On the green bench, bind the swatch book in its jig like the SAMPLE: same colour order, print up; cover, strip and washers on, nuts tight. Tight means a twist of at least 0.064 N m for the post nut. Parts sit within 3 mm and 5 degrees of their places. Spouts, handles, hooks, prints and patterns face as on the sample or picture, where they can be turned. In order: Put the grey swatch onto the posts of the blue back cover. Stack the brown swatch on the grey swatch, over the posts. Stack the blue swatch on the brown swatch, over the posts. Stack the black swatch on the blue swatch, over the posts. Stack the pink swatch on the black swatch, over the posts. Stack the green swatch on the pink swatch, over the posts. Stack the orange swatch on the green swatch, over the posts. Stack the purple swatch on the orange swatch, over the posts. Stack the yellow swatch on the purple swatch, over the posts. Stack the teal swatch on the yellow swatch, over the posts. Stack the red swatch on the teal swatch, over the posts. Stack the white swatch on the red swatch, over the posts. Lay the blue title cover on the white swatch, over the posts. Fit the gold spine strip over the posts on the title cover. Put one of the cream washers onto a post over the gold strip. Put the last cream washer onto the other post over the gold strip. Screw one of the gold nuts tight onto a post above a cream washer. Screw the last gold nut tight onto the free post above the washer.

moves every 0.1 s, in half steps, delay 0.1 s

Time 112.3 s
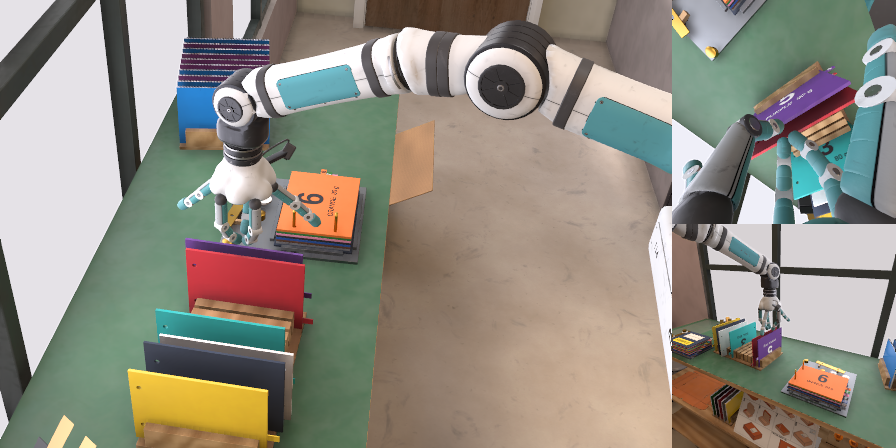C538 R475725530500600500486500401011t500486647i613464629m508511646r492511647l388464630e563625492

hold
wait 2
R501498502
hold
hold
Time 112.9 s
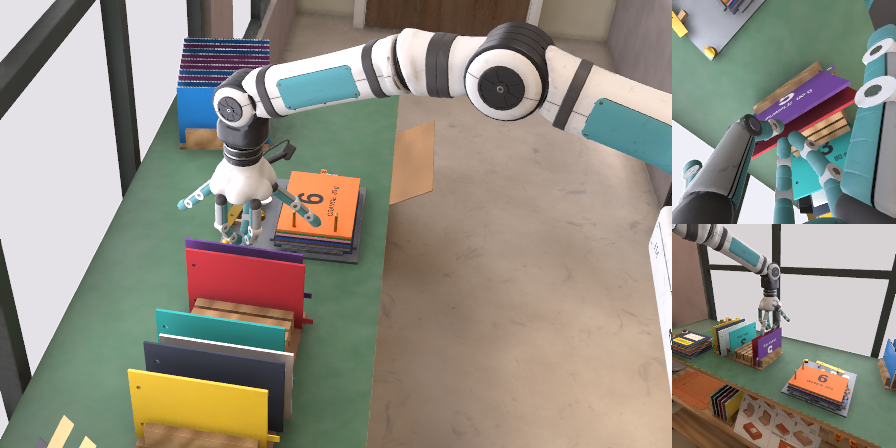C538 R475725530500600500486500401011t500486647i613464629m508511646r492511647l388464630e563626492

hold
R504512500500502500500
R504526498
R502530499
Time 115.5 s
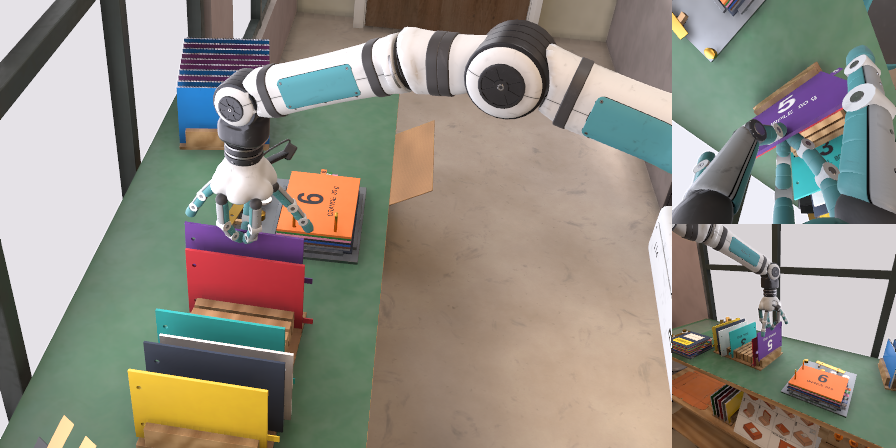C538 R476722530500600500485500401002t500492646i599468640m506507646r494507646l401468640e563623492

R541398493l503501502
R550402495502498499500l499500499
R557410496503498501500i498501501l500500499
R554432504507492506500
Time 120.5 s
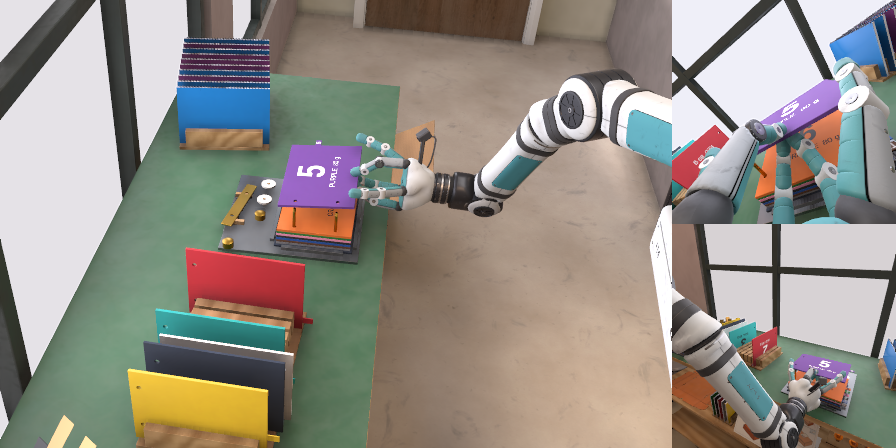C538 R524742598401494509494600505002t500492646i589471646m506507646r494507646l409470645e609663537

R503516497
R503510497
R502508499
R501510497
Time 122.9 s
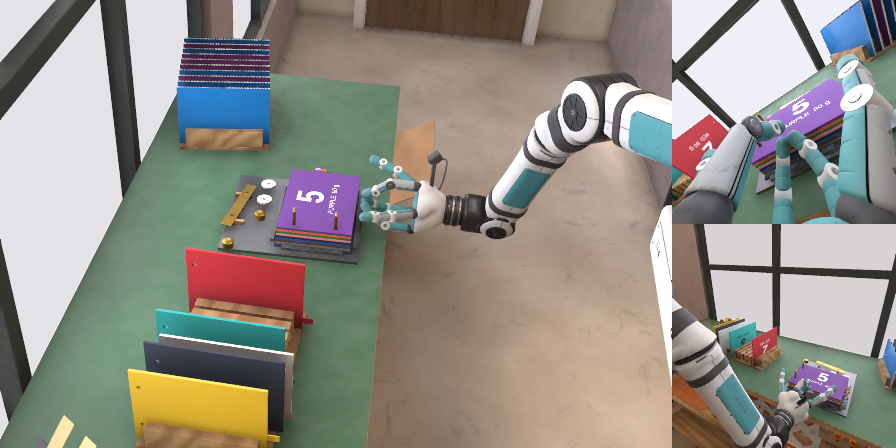C538 R529749591401503515503600499010t500487646i597468641m508510647r492510646l401467640e608654538

R462454434471512474500t500499500i512497491l490497493
R455452424467512471500l494498495
R447450412464516468500i504499497
R441448402463518466500
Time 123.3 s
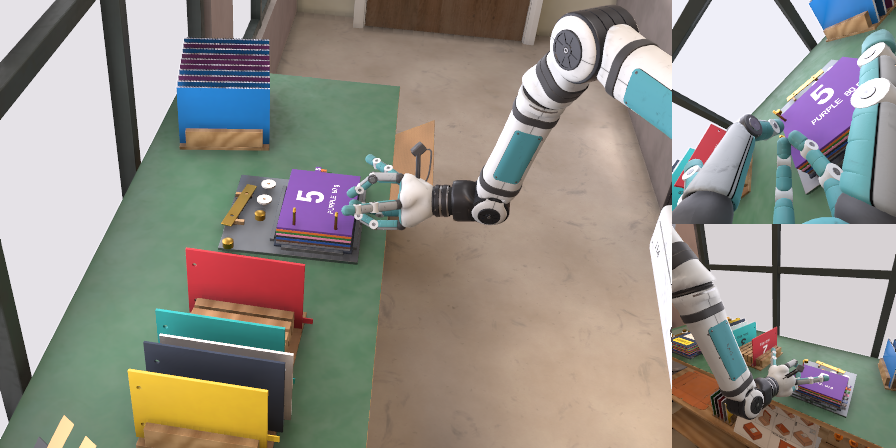C538 R521742579405523520519596479011t500486646i611464631m508511646r492511646l389464631e599632534

R441450397465520465500l498500498
R441452397466520467500
R441454397466520469500i501499498l497499497
R443458396469522470500i502499498
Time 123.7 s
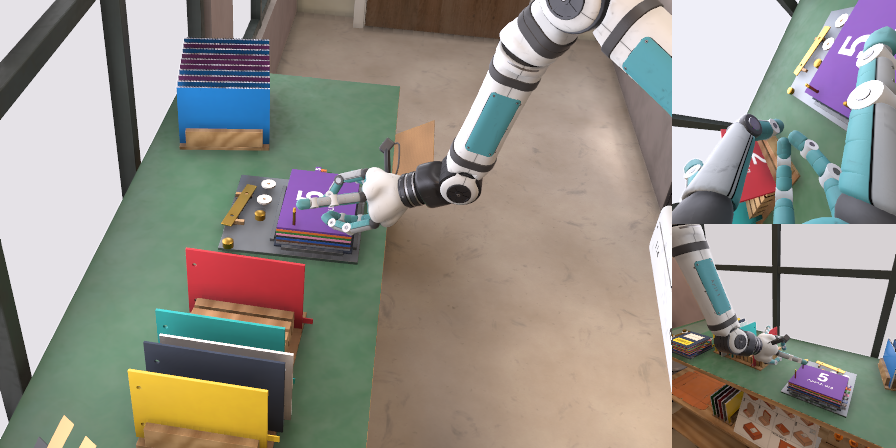C538 R509732557418552524536579451012t500486646i611464631m508511646r492511646l389464631e587605515

R445460393472522471500i503499497
R447462392472522473500l498499498
R447466392473524475500i502500498
R449468391475524474500
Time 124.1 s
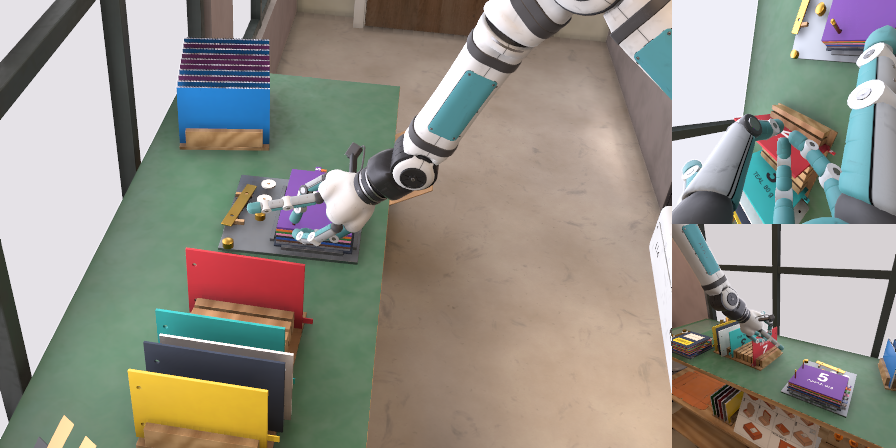C538 R497724534435573522540558429012t500486646i612463630m508511646r492511646l388464630e581591494

R451472391475524474500
R451474391478526475500
R454480387479528477500i503499497
R455484384480528476500
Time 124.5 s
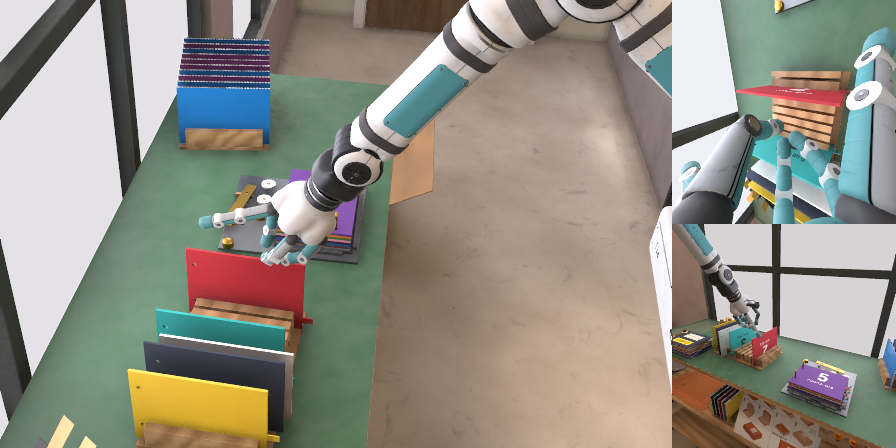C538 R485718510454587518533536413012t500486646i611464631m508511646r492511646l387463629e578587478

R457488385480530476500
R457492385481530478500i502499498
R458498387481532478500
R461504393481532478500
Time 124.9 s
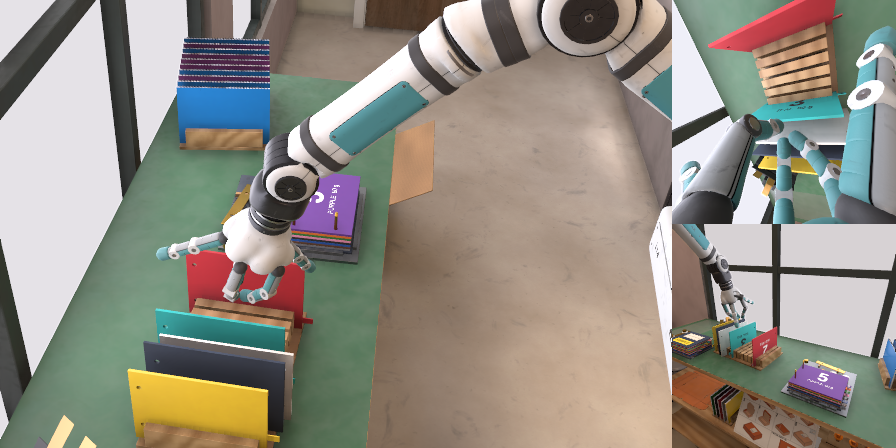C538 R476716485474595514517519403012t500486646i612464630m508511646r492511646l387463629e571592466

R466514404482530480500
R472520418485526481500
R479528439488522483500
R486530458490518487500
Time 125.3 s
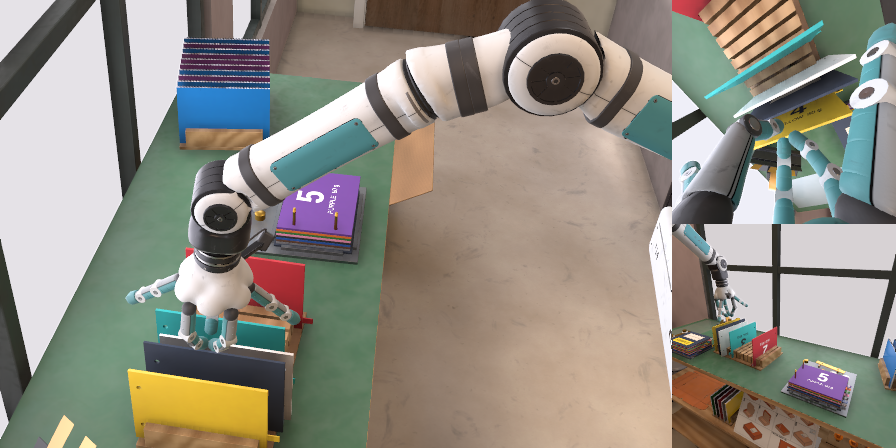C538 R467720461494600505494504400012t500486646i613463629m508511646r492511646l387463629e560610457

R493524475491512491500
R498514486496508495500
R500506496
hold
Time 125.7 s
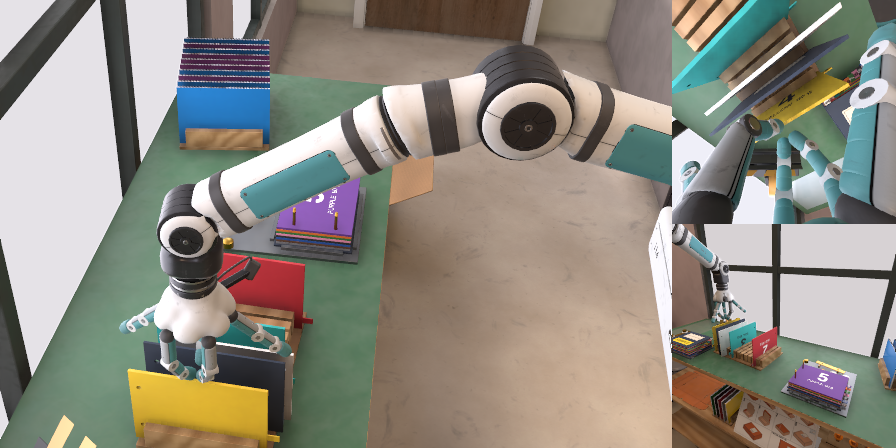C538 R466725455500600501486501401012t500486646i613463629m508511646r492511646l387463629e558617456

hold
hold
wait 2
R502498505
hold
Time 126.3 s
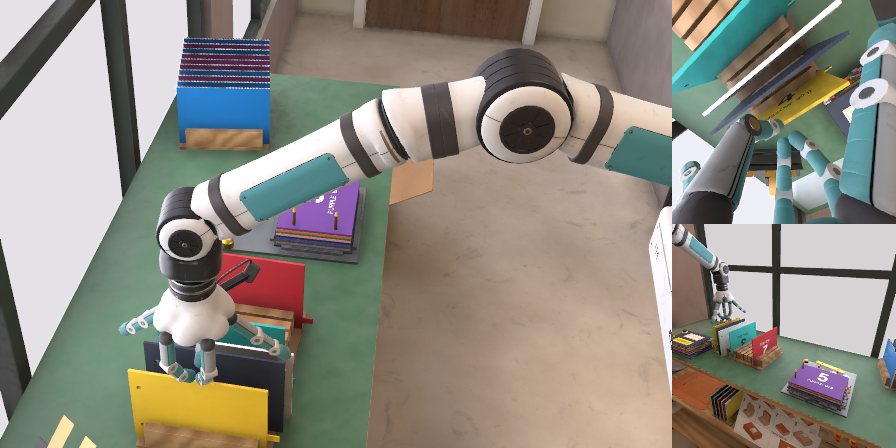C538 R466725455500600501485501401012t500486646i613463629m508511646r492511646l387463629e558617456

hold
hold
R501510502
R500524500497498499500
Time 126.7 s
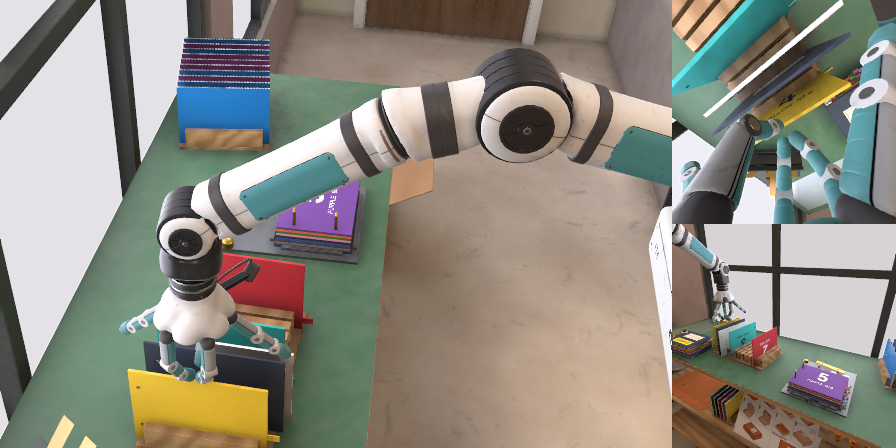C538 R466725456500600501485501401012t500486646i613463629m508511646r492511646l387463629e558617456

R500530500
R501526502
R503516501
R505512502
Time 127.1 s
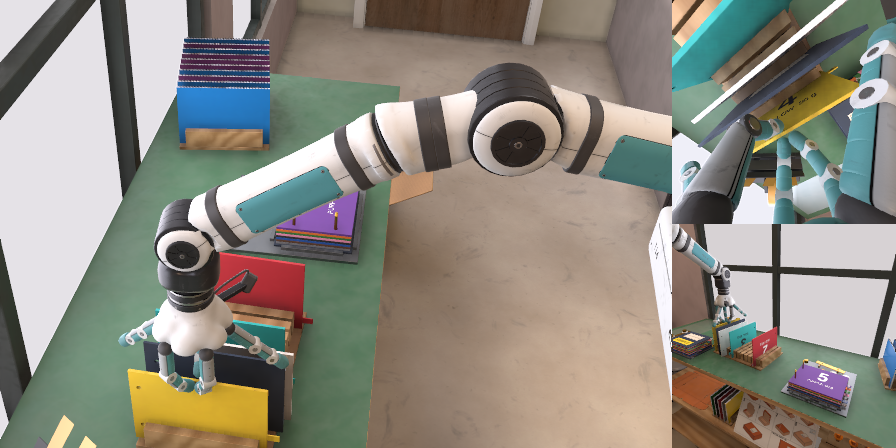C538 R465731456501600500486500401012t500486646i613463629m508511646r492511646l387463629e556622457

R503506501
hold
hold
hold
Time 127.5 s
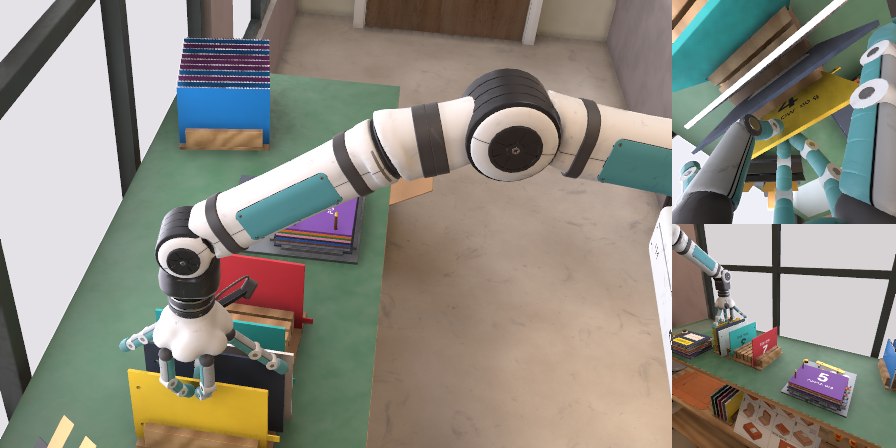C538 R465733456500600500486500401012t500486646i613463629m508511646r492511646l387463629e556624457

hold
Rt500502500m499499500r501499500
Rt500505500m497496500r503496500
hold
Rt500505500m497496500r503496500
Rt500500499m496495501r504495501
Rt500509495i498501501m494493495r506493495l501501501
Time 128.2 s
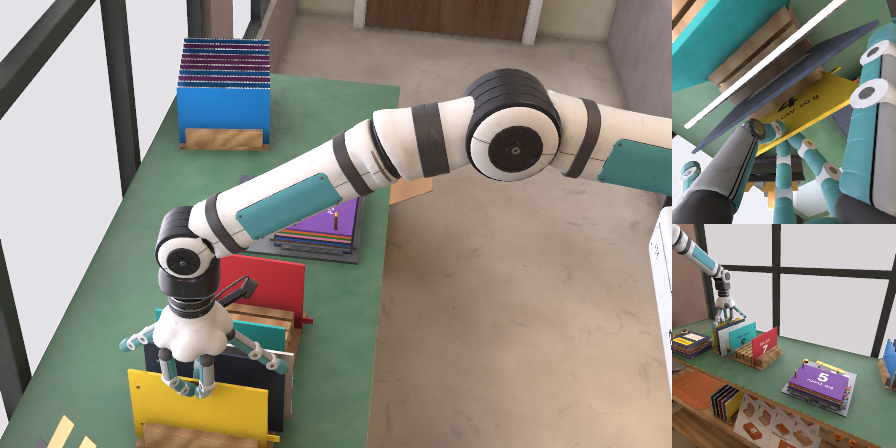C538 R465733456500600500486500401006t500490647i613463629m507509648r493509648l387463629e556624457

Rt500518488i496501504m489487488r510486488l504502504
Rt500524483i493502506m486482482r514482482l507502506
R503494503i493502506l508502506
R503484503t500522484i493502505l507502506
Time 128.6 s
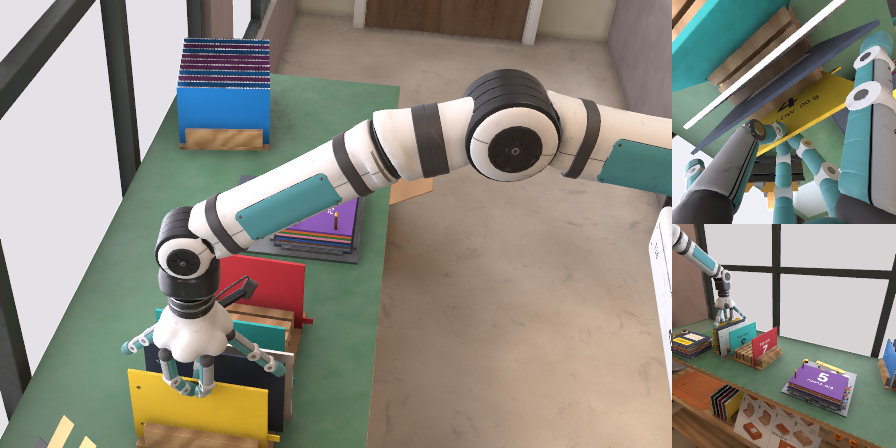C538 R465733456500600500486500401002t500492646i608465633m506507647r494507647l391465633e556624457

R503472501i494502505l506502505
R504454500i495502503l506502504
R507436501i495502503l504501503
R513414501
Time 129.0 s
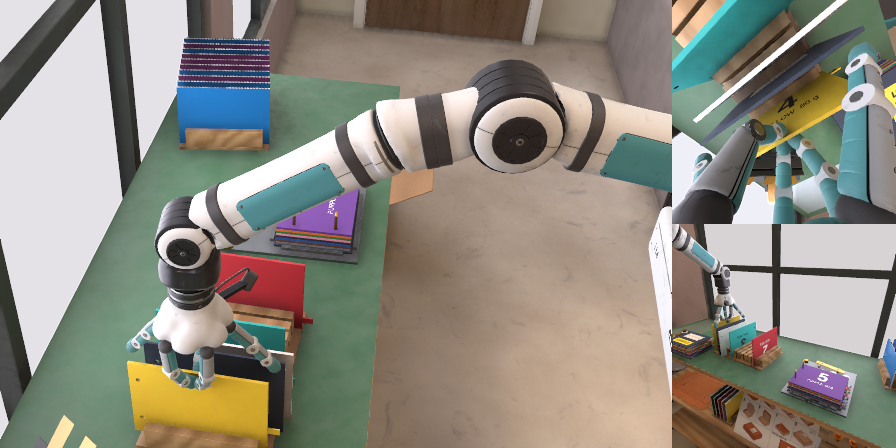C538 R465728456500600500486500401001t500492646i601467639m506507647r494507647l399467639e557620457

R523402498i495502503l502501501
R538396496t500522484i494502503l500501500
R549398496
R559404500501498502500i496501502m486482485l502501501
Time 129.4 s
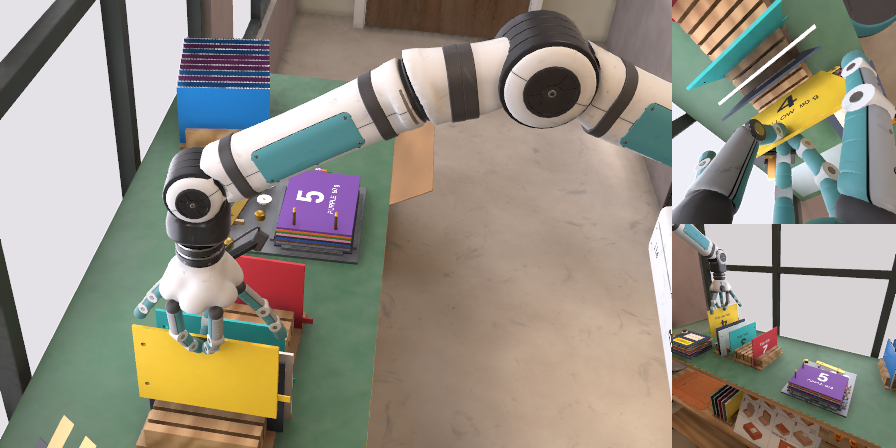C538 R471706455500600500486500401001t500492646i593470643m506507647r494507647l402468641e566598456

R568414509503492503500i496501502
R574432537510482507500
R575452565514476511500r514482485l503500501
R570470583515474513500
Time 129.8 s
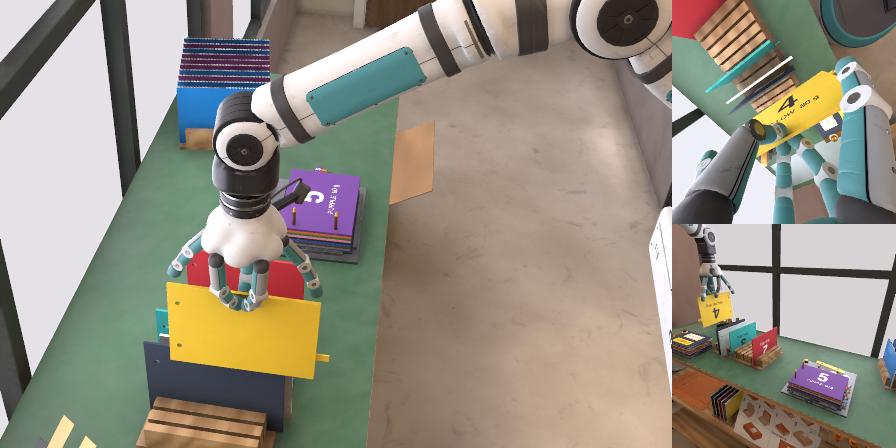C538 R483691458496600503493503400001t500492646i590471645m506507647r494507647l404469642e578583457

R563484592515472515500l503501502
R557494597517472514500l504501502
R553498599517474514500
R548504601517476514500l501501500
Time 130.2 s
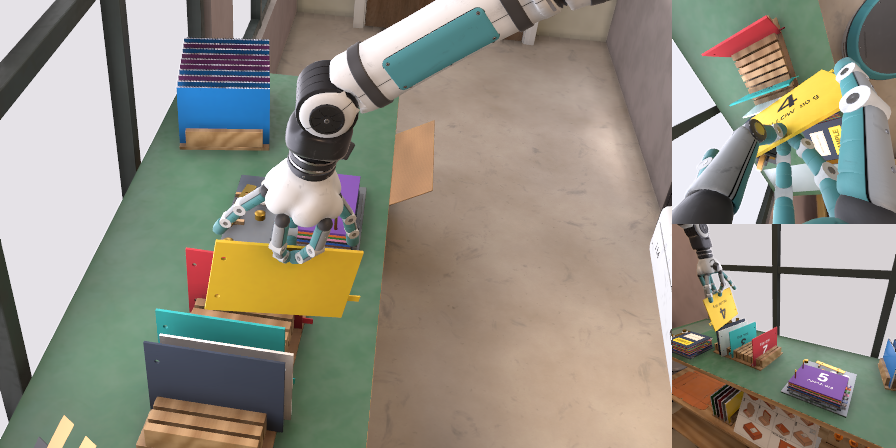C538 R497687477483598513513515402001t500492646i589471645m506507647r494507647l408470644e593570462

R546508602518476516500l501501500
R544512603518476516500
R540514603519476518500
R536520604519476518500
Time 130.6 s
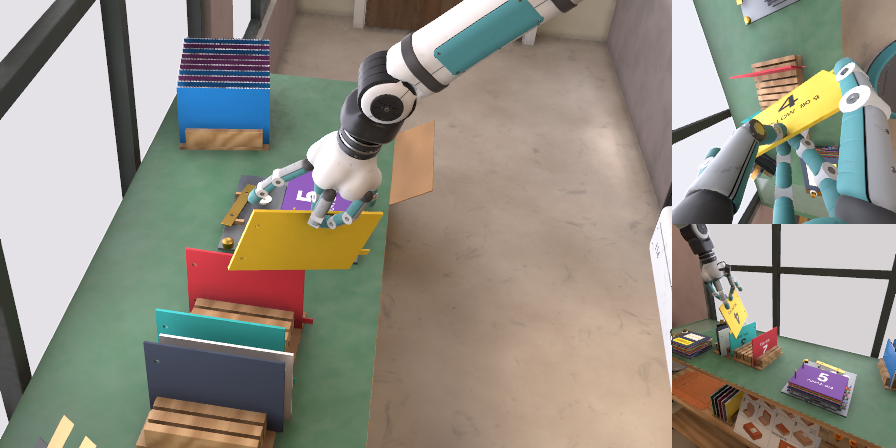C538 R506689500469593520528529409001t500492646i589471645m506507647r494507647l410471645e602566468

R533524603519478518500
R529530603520478520500
R524532603520478520500
R522536602521478521500
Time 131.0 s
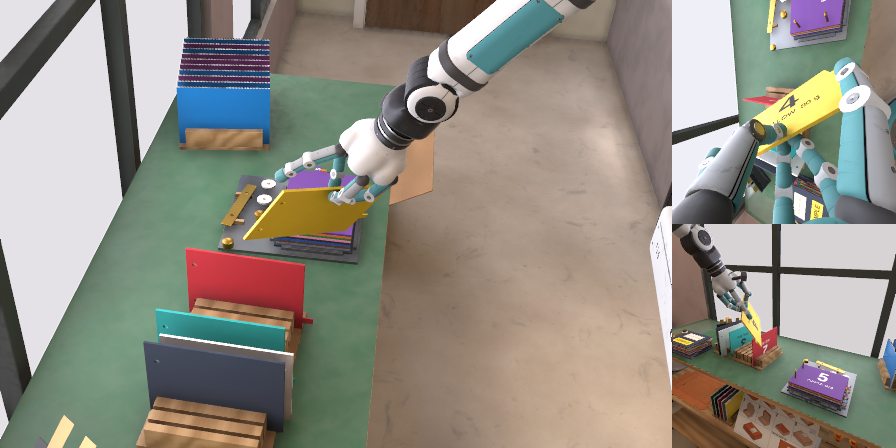C538 R512694522453584526538546420001t500492646i589471645m506507647r494507647l410471645e603566476

R519536606521476521500
R518540604523478522500
R517544597523480522500
R515546592523480522500
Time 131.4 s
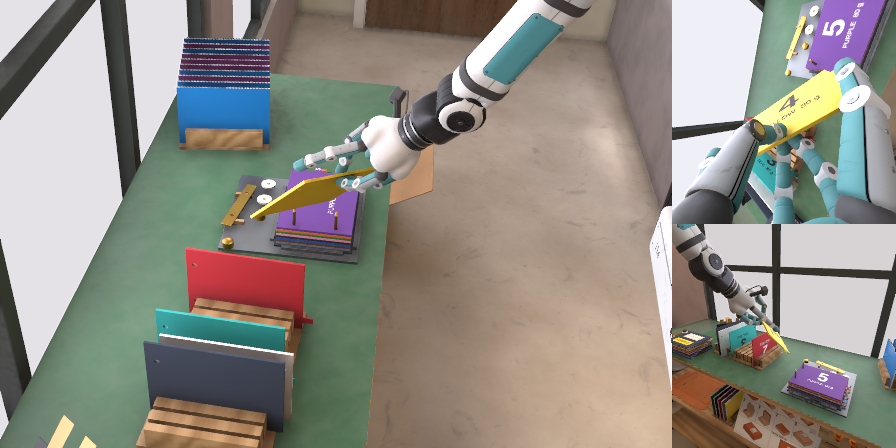C538 R515703544436571528542564436001t500492646i589471645m506507647r494507647l410471645e600573491

R513544588522480525500
R514546584522482525500
R513548582524482524500
R513548578524482524500
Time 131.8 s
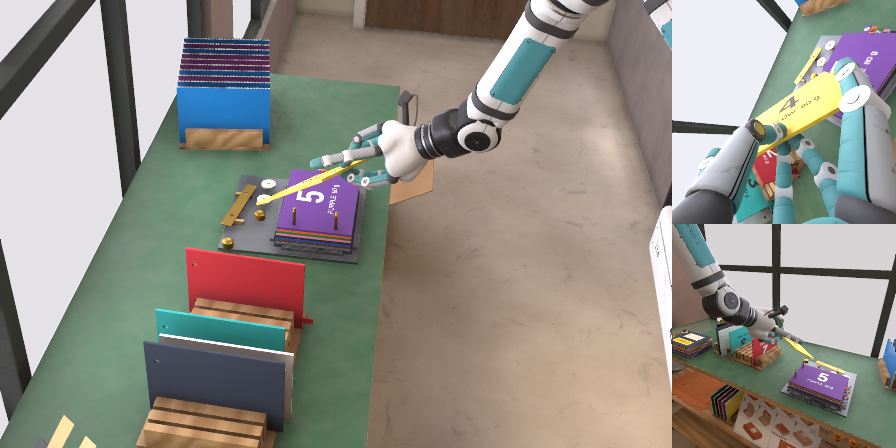C538 R518714566419552527538582457001t500492646i589471645m506507647r494507647l410471645e598593515

R513548573522484525500
R513546569522484525500
R512546565524484524500
R512546560524484524500
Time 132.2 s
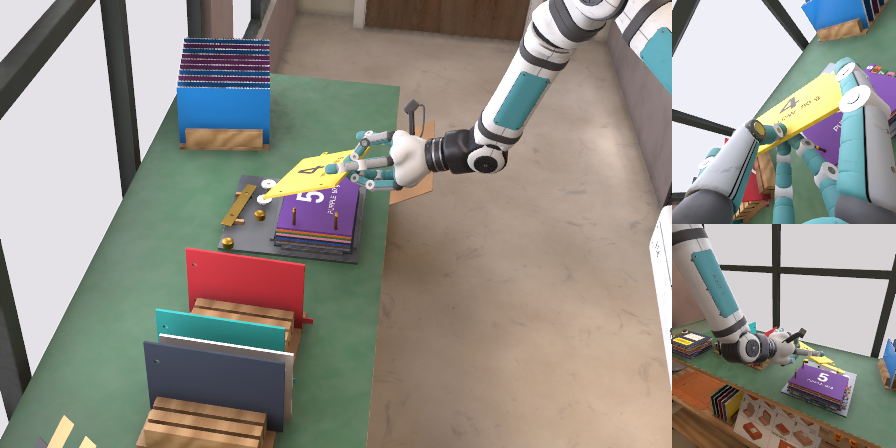C538 R520723580409534524528592473001t500492646i589471645m506507647r494507647l410471645e600610527

R514546555524486524500
R513542549522488525500
R512538541521488523500t500523483m486483485r514483485l501500500
R509532531517490519500
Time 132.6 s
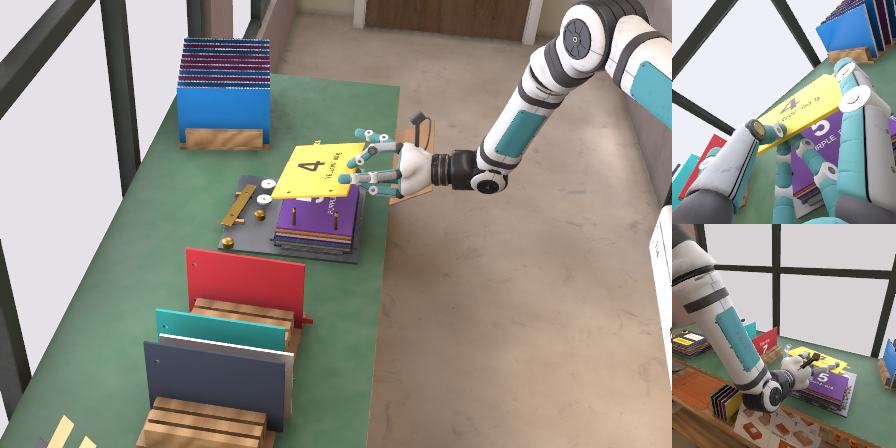C538 R522733593402514517513599493001t500492646i589471645m506507647r494507647l410471645e604635537

R507524521514492516500
R507514510511494510500
R506508504507496506500
hold
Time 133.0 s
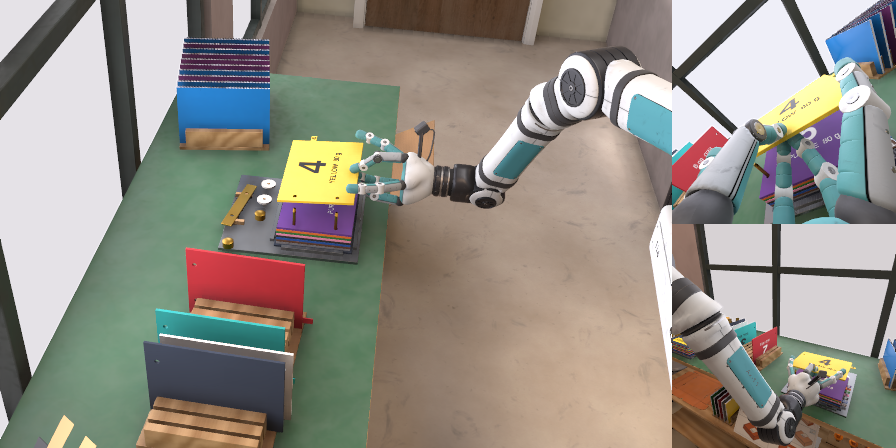C538 R523739598401501511502600504002t500492646i589471645m506507647r495507647l412471645e608654538

R502498499501500502500
R501496497501502502500
R501498497
hold
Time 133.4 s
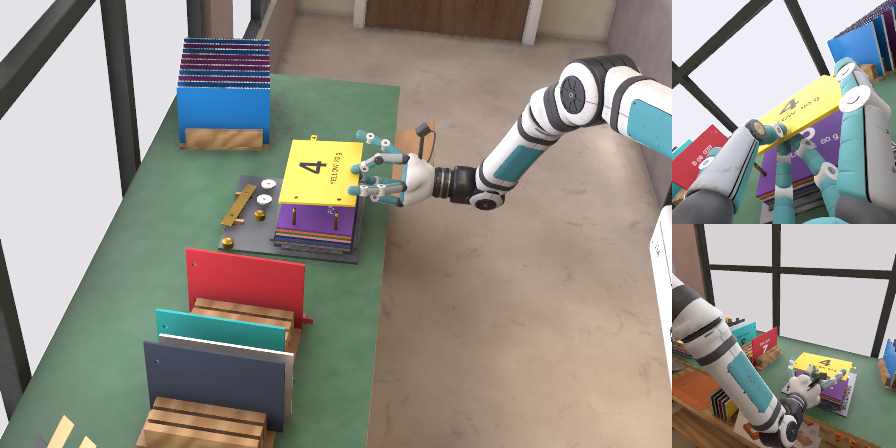C538 R524739598401500510500600506001t500492646i589471645m506507647r495507647l411471645e608655538

hold
hold
hold
R500496496
hold
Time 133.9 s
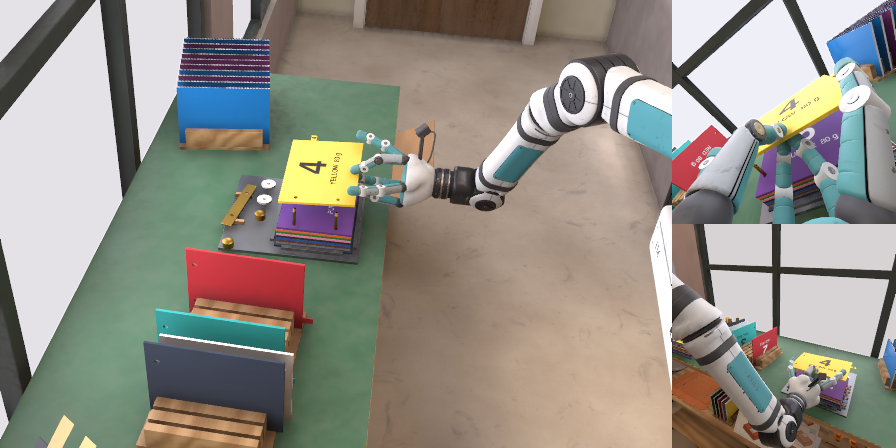C538 R524740598401500511500600506001t500492646i589471645m506507647r495507647l411471645e608655538

hold
hold
R501508497498498505500
R499520498497498508500
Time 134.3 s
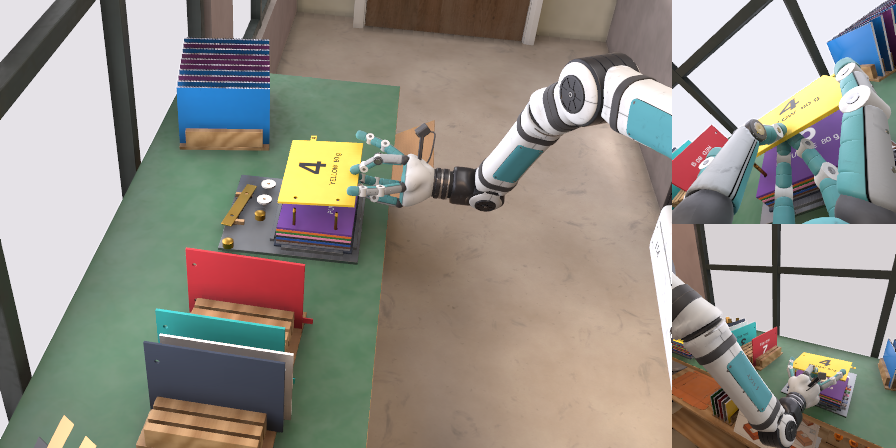C538 R523739598401499511500600505001t500492646i589471645m506507647r495507647l411471645e608655538

R499526498496498506500
R501522497499500503500
R503516497
R501510497
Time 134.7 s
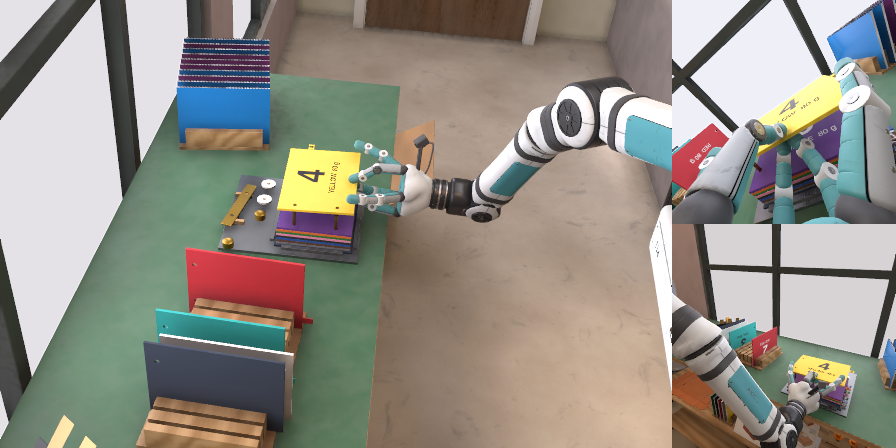C538 R523745598401496510497600503002t500492646i589471645m506507647r495507647l411471645e609664537

R501508497
R501510497
R502510499502500499500
R502510499
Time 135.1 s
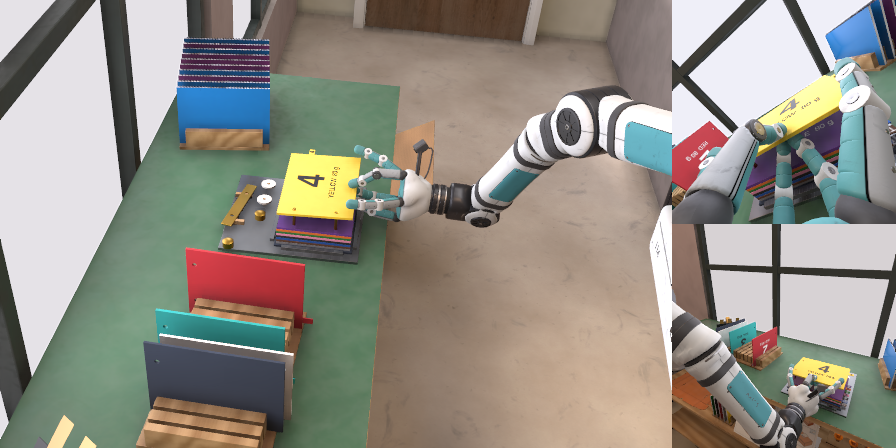C538 R523748598401497510497600504001t500492646i589471645m506507647r495507647l411471645e609668536

R501510497502500499500
R501508497502500499500
hold
hold
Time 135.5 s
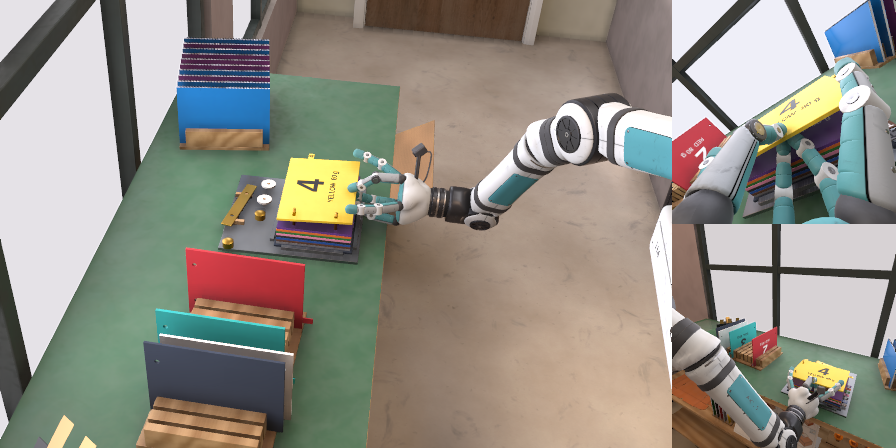C538 R523750598400498509498600505001t500492646i589471645m506507647r494507647l411471645e609671535

hold
R503498497502500499500t500518488m489487490r510487490
R507500497t500507496m496495497r504496497
R514502496t500499500m500501500r500501500
R520504495r500501500
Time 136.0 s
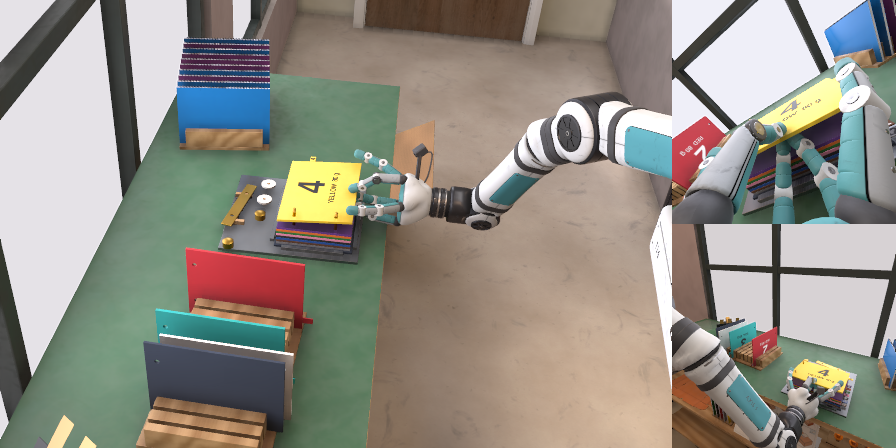C538 R524751598400498509499600505003t500491646i589471645m506508647r494507647l411471645e610670535

R534504487t500500499m500500499
R539496478498502501500t500500499m500499499r500500499
R518480466491504495500t500497500i507498496m502502499r498503499l493498497
R494466457484506488500i513496492l486495492
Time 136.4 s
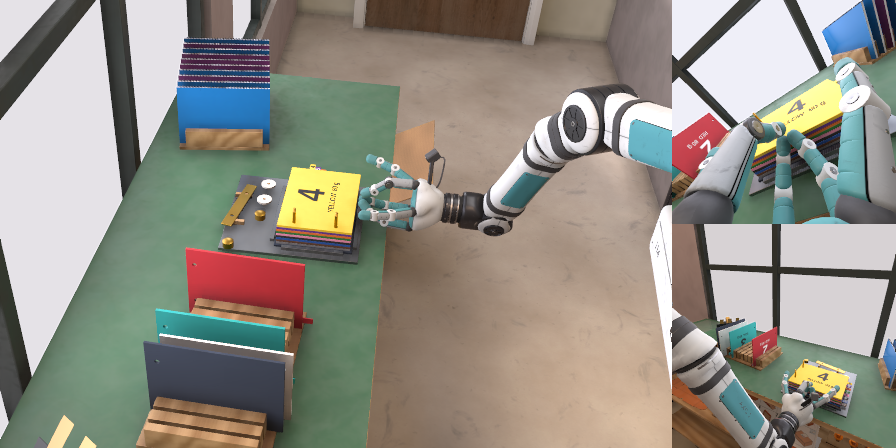C538 R530751595401499511499600504006t500490646i589471645m507509647r493508647l411471645e612667537

R477458449478510481500t500497501i515495491r499503500l486495492
R464456439473514475500i515495490m500501500l487496492
R454454433468516473500i511496491l490497493
R447452421464518468500t500499500i507498494l492497493
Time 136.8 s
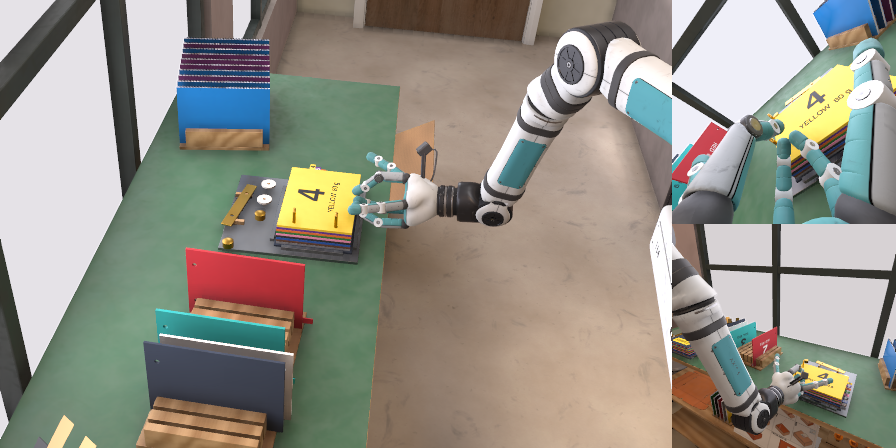C538 R522742582404520520516597482012t500487646i608465633m509511647r492511647l392465634e601635535

R438450411460522465500i505499496
R435450404460524465500
R436456402460526465500
R437458399463526466500
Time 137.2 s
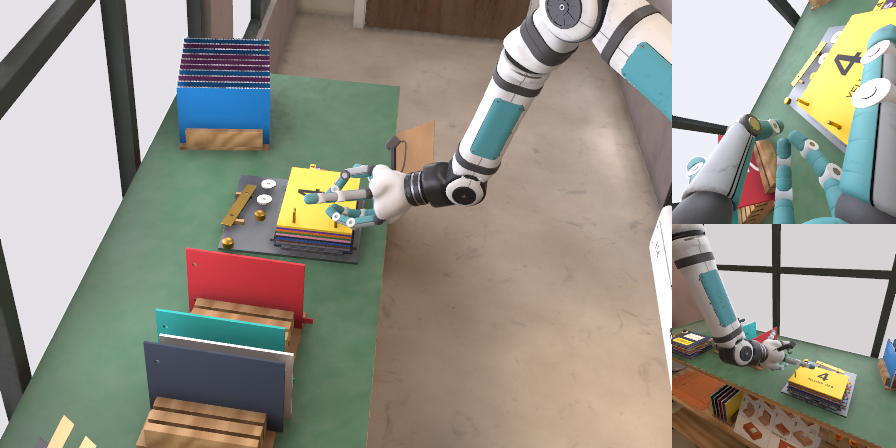C538 R509733562417550526533580450012t500486646i613464629m508511647r492511647l392464633e588608517

R437458399466526467500
R439462398466528467500
R441464397468530468500
R444466396471530469500
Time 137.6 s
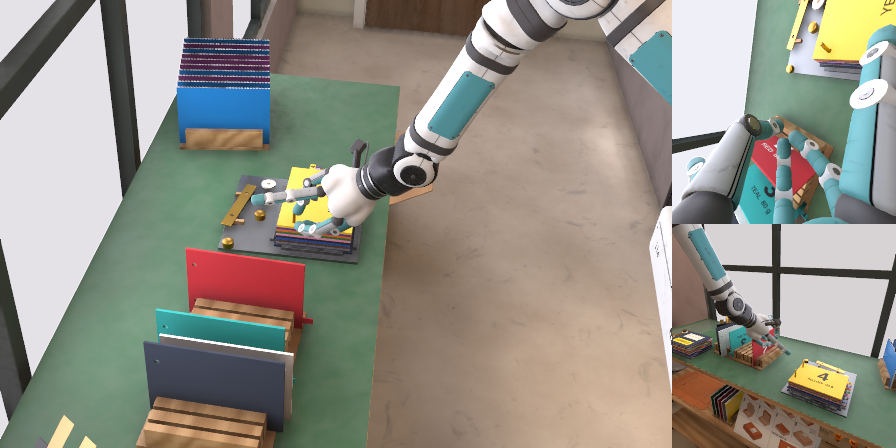C538 R497727543435571525536559427012t500486646i613464629m508511647r492511647l392464633e582595500

R444468396471530469500
R446472395471532469500
R449476391473534470500
R451486391474536468500
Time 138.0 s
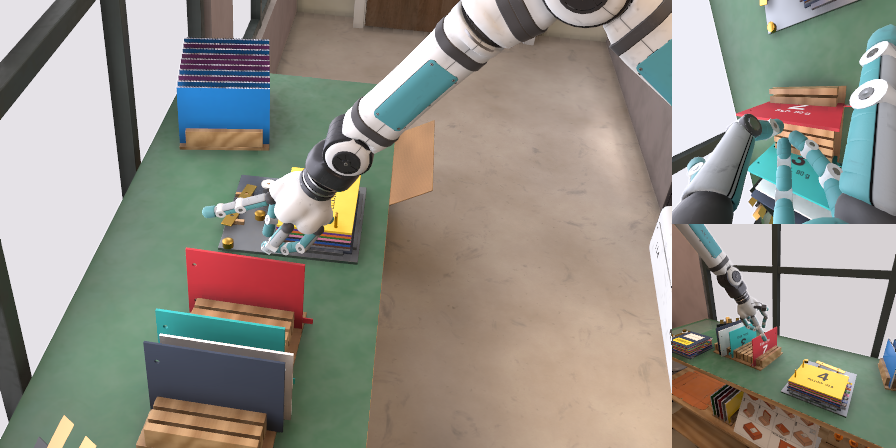C538 R485720520458589521526534410012t500486646i613464629m508511647r492511647l392464633e577590484

R452492392473538468500l494498494
R456502401473538470500
R462510414477536473500l496499496
R469516435481530478500l496499496
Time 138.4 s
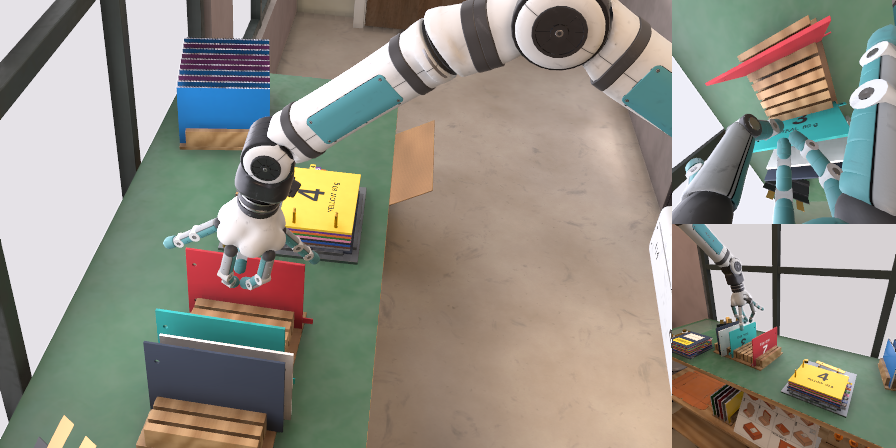C538 R475720496485598511504512401012t500486646i613464629m508511647r492512647l390464632e568598473

R478520455483524481500
R488518473487518486500l496499496
R495514485492512493500
R499508492495506498500
